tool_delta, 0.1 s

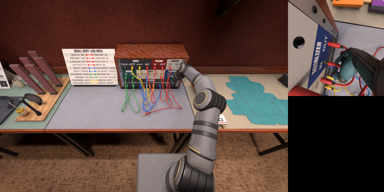R 182 577 681, -68 43 60, 46 88 -11, 0, tips 12 29 90, 16 47 91, 5 38 52. Base. Head 0 49. Camera 711, 0 75 66, 100 0 0

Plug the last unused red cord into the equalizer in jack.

R516496511500500498499t506521487i505480486m500500501 B500500500
